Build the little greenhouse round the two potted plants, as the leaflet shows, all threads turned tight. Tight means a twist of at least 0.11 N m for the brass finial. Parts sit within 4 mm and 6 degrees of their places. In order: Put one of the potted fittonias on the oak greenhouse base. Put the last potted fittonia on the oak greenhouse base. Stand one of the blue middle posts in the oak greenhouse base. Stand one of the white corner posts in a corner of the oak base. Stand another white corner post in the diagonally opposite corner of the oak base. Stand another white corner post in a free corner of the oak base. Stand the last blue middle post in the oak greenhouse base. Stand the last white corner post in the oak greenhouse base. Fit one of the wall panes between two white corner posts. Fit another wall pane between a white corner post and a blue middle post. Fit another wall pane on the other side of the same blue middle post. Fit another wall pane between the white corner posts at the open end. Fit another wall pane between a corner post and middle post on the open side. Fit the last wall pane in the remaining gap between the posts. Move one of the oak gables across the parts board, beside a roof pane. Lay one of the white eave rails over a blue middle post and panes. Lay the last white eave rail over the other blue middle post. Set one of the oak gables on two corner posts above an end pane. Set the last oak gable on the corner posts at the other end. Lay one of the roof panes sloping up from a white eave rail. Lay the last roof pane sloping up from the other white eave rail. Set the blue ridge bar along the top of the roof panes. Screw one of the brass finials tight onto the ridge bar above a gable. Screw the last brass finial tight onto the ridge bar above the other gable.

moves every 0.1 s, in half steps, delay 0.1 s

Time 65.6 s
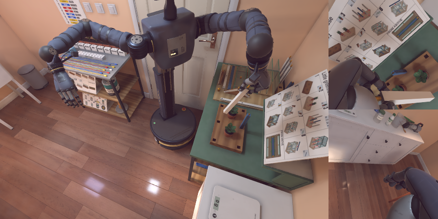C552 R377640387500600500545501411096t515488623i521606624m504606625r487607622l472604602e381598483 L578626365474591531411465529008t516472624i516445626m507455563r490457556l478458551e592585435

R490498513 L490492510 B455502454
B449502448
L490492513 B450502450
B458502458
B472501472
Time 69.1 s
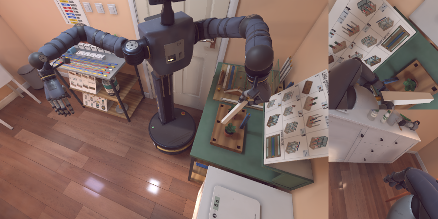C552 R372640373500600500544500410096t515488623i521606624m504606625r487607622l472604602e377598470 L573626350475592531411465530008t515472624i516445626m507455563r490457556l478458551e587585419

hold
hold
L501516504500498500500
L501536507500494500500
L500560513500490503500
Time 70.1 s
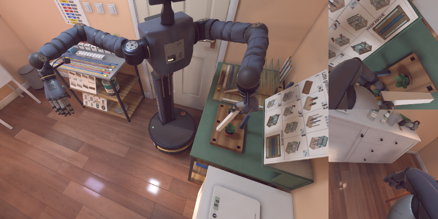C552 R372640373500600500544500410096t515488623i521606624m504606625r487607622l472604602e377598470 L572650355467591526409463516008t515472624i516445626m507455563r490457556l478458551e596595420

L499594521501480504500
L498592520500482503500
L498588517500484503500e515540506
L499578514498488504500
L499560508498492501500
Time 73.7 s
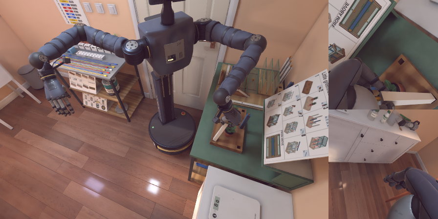C552 R372640374500600500544500410096t515488623i521606624m504606625r487607622l472604602e377598470 L570684359494597523412484544008t516473624i516446626m507455563r490457556l478458551e599608419

L471502490509500480500
L481502492504500486500
L492500496502500493500
hold
L501500502
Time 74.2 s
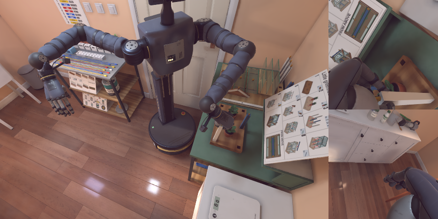C552 R372640373500600500544500410096t515488623i521606624m504606625r487607622l472604602e377598470 L564684357509595530410495543008t516473624i516446626m507455563r490457556l478458551e585609412

hold
hold
hold
L500502500
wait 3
L493502498502500496500
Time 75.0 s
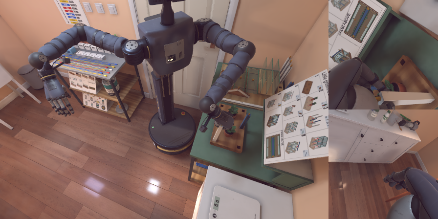C552 R372640374500600500544500410096t515488623i521606624m504606625r487607622l472604602e377598470 L564685357509595530410495543008t516473624i516446626m507455563r490457556l478458551e585609412

L486506496502500493500
L484512493504500492500
L485514494504500492500
L491516495e482526491
L496518498t501482495e497530497
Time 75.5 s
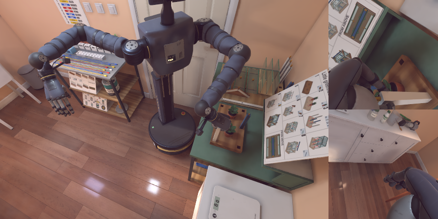C552 R372640373500600500544500410096t515488623i521606624m504606625r487607622l472604602e377598470 L561687356514594532410499543008t516473624i516446626m507455563r490457556l478458551e579612409

L501514502e502518499
hold
hold
hold
Lt501487497i502514495
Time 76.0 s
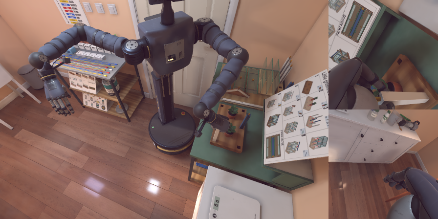C552 R372640374500600500544500410096t515488623i521606624m504606625r487607622l472604602e377598470 L561689355515593532410499543008t515473624i516446626m507455562r490457556l478458551e579616409

Lt501495499i501505498
Lt500501500i500499500
Lt500502500i500498500
Lt500503500i500497500
Lt500504500i499496500
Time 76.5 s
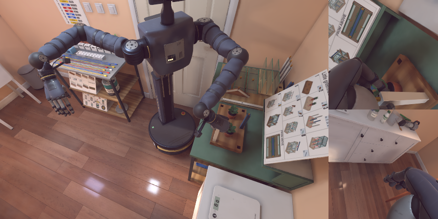C552 R372640374500600500544500410096t515488623i521606624m504606625r487607622l472604602e377598470 L561689355515593532410499543011t515475624i516444626m507455562r490457556l478458551e579616409

Lt500509500i499485499m500501505r500502504l501502503
Lt500505500i499487499m500501504r500501503l500501503
Lt500501500m500500505r500502507l501502505
Lt500495500m500500503r500501504l500501503
L500496500m499500506l500500502
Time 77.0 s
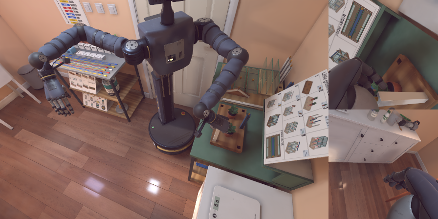C552 R372640374500600500544500410096t515488623i521606624m504606625r487607622l472604602e377598470 L560690355515593532410499543024t515482624i515431625m507456566r490459559l478459554e579616409

L500480500m499500504r500500502l500500502e506500501
L500458500m500500502r500500502e511492504
L502438506m500500502r500500502e516470507
L504426515r500500502l501500502e519452510
L512436539r500500502e538452521
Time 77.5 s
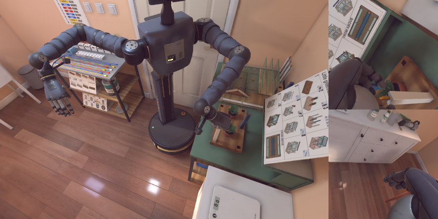C552 R372640373500600500544500410096t515488623i521606624m504606625r487607622l472604602e377598470 L561681356515594532410499543020t515477624i515429625m506456572r490460564l478460558e582613410

L521454563m500500501e550452529
L528470578l500501501e552446535
L530482584m500500501e546446537
L529488585e546456540
L526490585e537448542
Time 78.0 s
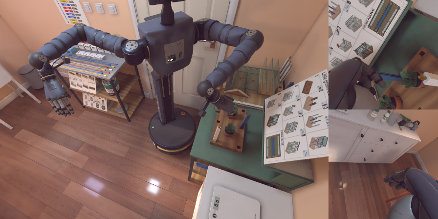C552 R372640374500600500544500410096t515488623i521606624m504606625r487607622l472604602e377598470 L566670372515594532410500543020t515477624i515429625m506456574r490460566l479461560e594599418

L526492585e526434544
L529490585e526446544
L530490587
L530492587
L529492585
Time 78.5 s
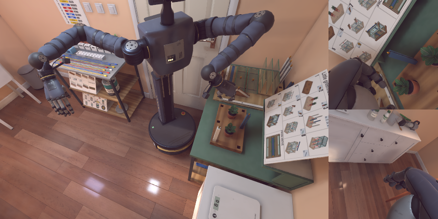C552 R372640374500600500544500410096t515488623i521606624m504606625r487607622l472604602e377598470 L572667392515594532410500543020t515477624i515429625m506456574r490460566l478461560e604586430

L525492581
L519494564
L514494545
L508496525
hold
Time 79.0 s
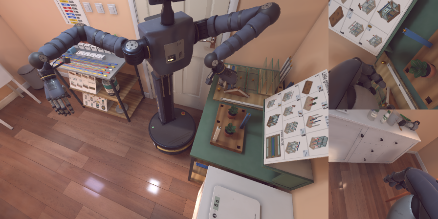C552 R372640374500600500544500410096t515488623i521606624m504606625r487607622l472604602e377598470 L579665413514594532410499543020t515477624i515429625m506456574r490460566l478461560e613584442

hold
hold
hold
hold
L496502498501502502500
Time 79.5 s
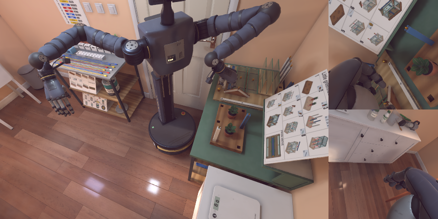C552 R372640374500600500544500410096t515488623i521606624m504606625r487607622l472604602e377598470 L580665414514594532410499543020t515477624i515429625m506456574r490460566l478461560e614584443

L491504495501502504500
L485506494501504507500
L479508494500506510500e507518496
L475508492500506513500e509526495
L473508489500506516500e509530495
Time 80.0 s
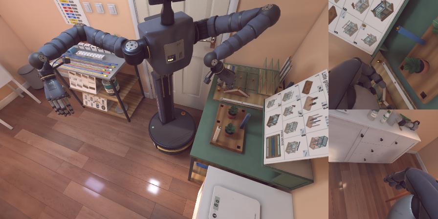C552 R372640374500600500544500410096t515488623i521606624m504606625r487607622l472604602e377598470 L576666413510594533412493546020t515477624i515429625m506456574r490460566l478461560e614586442

L466508487501508517500e512534495
L463508487501510520500e513540497
L459508485499510521500e516544497
L458506483499510524500e513548497
L458504483499510527500e513552500
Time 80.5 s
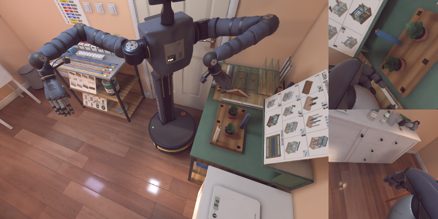C552 R372640374500600500544500410096t515488623i521606624m504606625r487607622l472604602e377598470 L565669409496594533418478553020t515477624i515429625m506456574r490460566l478461560e617595440

L456500482497510528500e517554504
L458498480497510531500e512562505
L459496479497508531500e515564509
L464494478496508532500e515570511
L468490477494506534500e510572515
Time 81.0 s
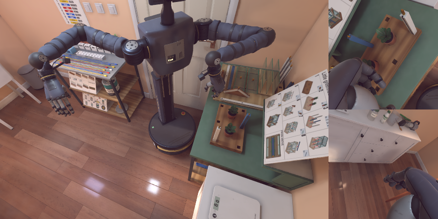C552 R372640374500600500544500410096t515488623i521606624m504606625r487607622l472604602e377598470 L554668405476591533430460560020t515477624i515429625m506456574r490460566l478461560e620611440

L477486475491504533500e511574522
L486484473491504533500e509574526
L495486473491500533500e508574532
L507486474490498532500e505576537
L517486473487496531500e503576544
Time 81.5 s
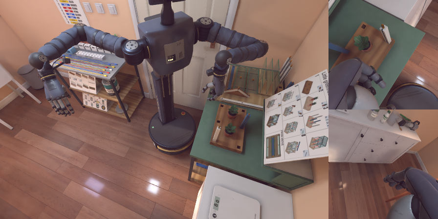C552 R372640374500600500544500410096t515488623i521606624m504606625r487607622l472604602e377598470 L548664397448581527449445566020t515477624i515429625m506456574r490460566l478461560e622630446

L531488475486492530500e500574550
L543492477486490527500e498572554
L559498480486488524500e496568561
L570504484487486521500e494562565
L582508492487482519500e492556569
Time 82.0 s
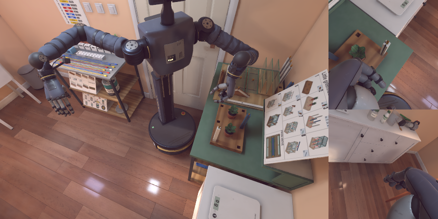C552 R372640374500600500544500410096t515488623i521606624m504606625r487607622l472604602e377598470 L558661390428568512458442569020t515477624i515429625m506456574r490460566l478461560e622650460

L592514499486480514500e489550571
L603520508488478510500e488546577
L609524519489478506500e485540580
L615528529491476502500e485532582
L620530541492476499500e484524584
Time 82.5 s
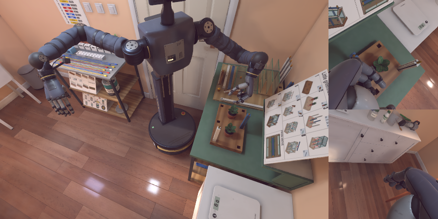C552 R372640374500600500544500410096t515488623i521606624m504606625r487607622l472604602e377598470 L582665390420560493452445568020t515477624i515429625m506456574r490460566l478461560e619663480

L623532554493476495500e485516585
L623530564495476491500e484508584
L624528574499476486500e484502581
L620524582499478483500e483494579
L615518592502480480500e484488578
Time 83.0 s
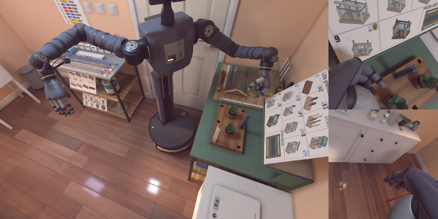C552 R372640374500600500544500410096t515488623i521606624m504606625r487607622l472604602e377598470 L619674406430565471432453557020t515477624i515429625m506456574r490460566l478461560e615666503

L612510597503480479500e486480574
L606502600506482476500e486476568
L598494600508486475500e488470564
L591486601510488474500e490466560
L586478600510488474500e489464556
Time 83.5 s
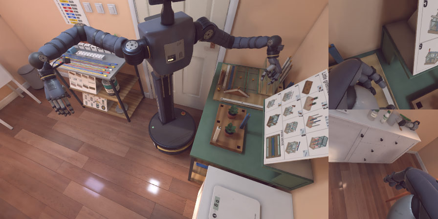C552 R372640374500600500544500410096t515488623i521606624m504606625r487607622l472604602e377598470 L648675433450579464416467543020t515477624i515429625m506456574r490460566l478461560e611661522

L577470597511490473500e491460549
L571464592512492474500e493458545
L564458584512494474500e496458539
L558454577512496474500e495458535
L553452570514498476500e497458531
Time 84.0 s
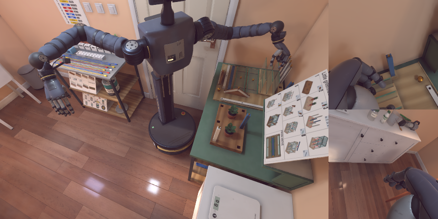C552 R372640374500600500544500410096t515488623i521606624m504606625r487607622l472604602e377598470 L669666458474591469407485534020t515477624i515429625m506456574r490460566l478461560e609651535

L548448564514498476500e499460524
L542448556514500476500e498462523
L536446550513500479500e498462520
L531450544512500480500e500464516
L528450537510502481500e500468513
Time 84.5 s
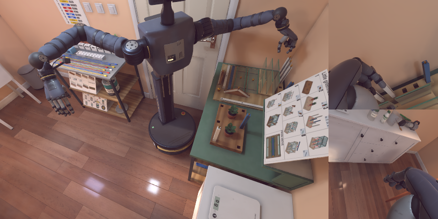C552 R372640374500600500544500410096t515488623i521606624m504606625r487607622l472604602e377598470 L682652474495598480405501532020t515477624i515429625m506456574r490460566l478461560e608640542

L525452531512502483500e502470509
L522456526510502484500e502474506
L518460522510502487500e501474507
L515464518508502488500e503480503
L511468514507502489500e501482504
